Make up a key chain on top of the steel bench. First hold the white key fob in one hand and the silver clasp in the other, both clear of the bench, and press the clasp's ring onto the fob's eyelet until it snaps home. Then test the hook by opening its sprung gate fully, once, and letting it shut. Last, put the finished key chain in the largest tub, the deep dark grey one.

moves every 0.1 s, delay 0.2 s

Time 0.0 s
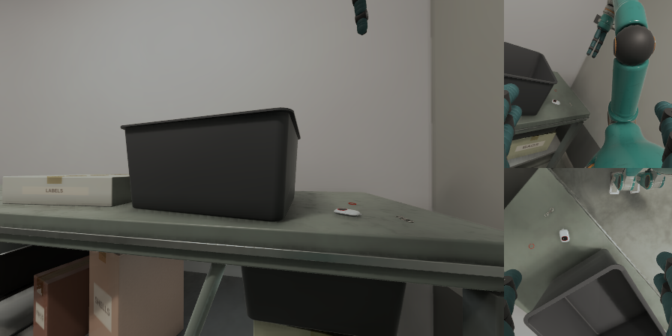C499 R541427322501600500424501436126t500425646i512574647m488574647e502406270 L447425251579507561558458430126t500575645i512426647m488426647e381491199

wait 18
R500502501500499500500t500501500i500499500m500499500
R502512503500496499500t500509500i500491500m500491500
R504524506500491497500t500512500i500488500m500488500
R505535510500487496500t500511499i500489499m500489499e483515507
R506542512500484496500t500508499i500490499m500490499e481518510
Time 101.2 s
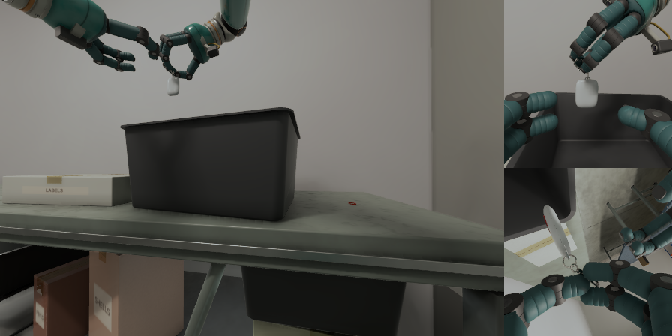C499 R443432362424564490479461410000t500493630i512504631m488500629e502419299 L440440343537500593593501463053t500536634i512465634m488465635e394481231

R500499500e514490501
Re512493502
hold
hold
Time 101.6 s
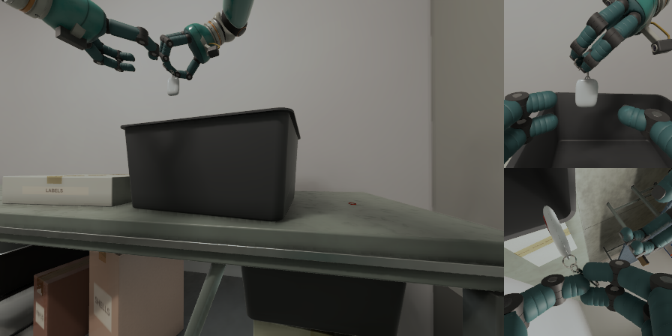C499 R443432362424564490479462410000t500493630i512504631m488500629e508415299 L440441343537500593593501463053t500536634i512465634m488465635e394481231

hold
R509506503500500496500
R519513508500500493500e496506504
R527519512500500491500e491511507
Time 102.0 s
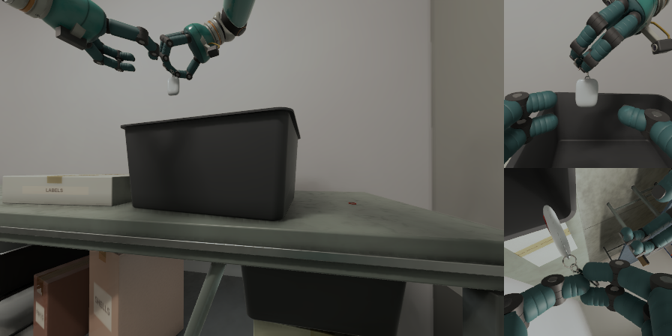C499 R443432362424564491479462410000t500493630i512504631m488500629e509413299 L440440343537500593593501463053t500536634i512465634m488465635e394481231

R532523513500500488500e491514509
R534525514500500487500e496512511
R535525514500500487500
R536524515500500488500
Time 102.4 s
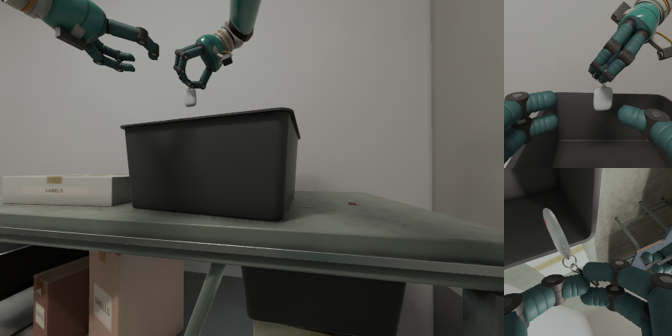C499 R454440366433574491474465410000t500493630i512504631m488500629e507417301 L440441343537500593593501463053t500536634i512465634m488465635e394481231

R535526515500499487500
R534525515500499487500
R534525514500500487500
R533526513500500487500
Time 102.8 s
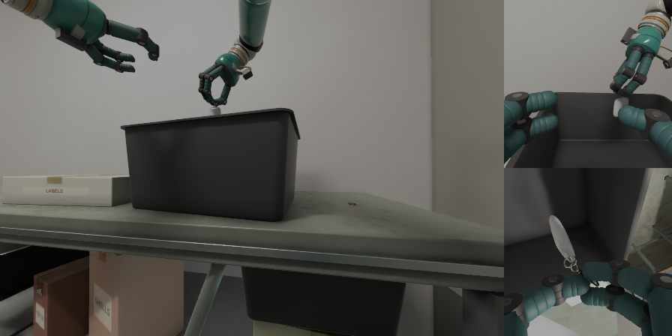C499 R469451373448585490468470410000t500493630i512504631m488500629e508422307 L440441344537500593593501463053t500536634i512465634m488465635e394481231

R530528512500500487500
R525530511501500489500
R521533509501500490500
R516537506
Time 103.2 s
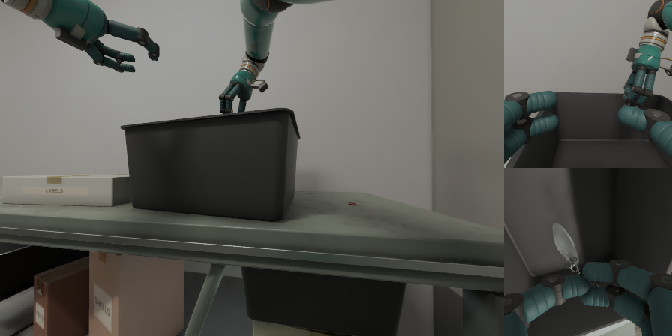C499 R484462378465593490463476410000t500493630i512504631m488500629e508427312 L440441343537500593593501463053t500536634i512465634m488465635e394481231

R511539505
R507542503
R503545501e488513498
R500546500e489514500
